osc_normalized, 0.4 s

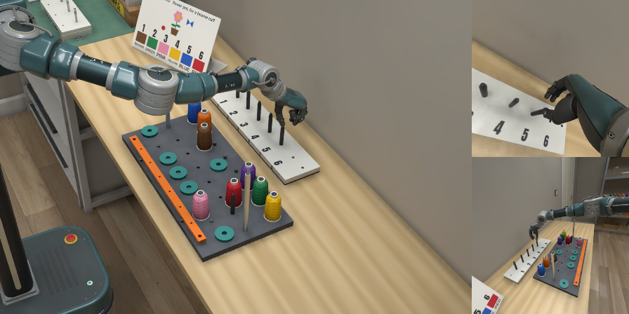R 732 -329 908, -1 1 -100, 100 -6 -1, 19, tips 15 30 124, 24 64 126, 6 65 126, -10 41 66, -22 39 59. Base. Camera -128 -1621 2140, 35 66 -67, 89 -45 2

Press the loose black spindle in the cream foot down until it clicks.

[-0.265, -0.190, 0.282, 0.000, 0.003, -0.151, 0.56, -0.020, -0.001, -0.005, 0.000, 0.000, 0.000, 0.000, 0.000, 0.000, 0.000, 0.000, 0.000, 0.000, 0.000, 0.000, 0.003, 0.000, 0.003]
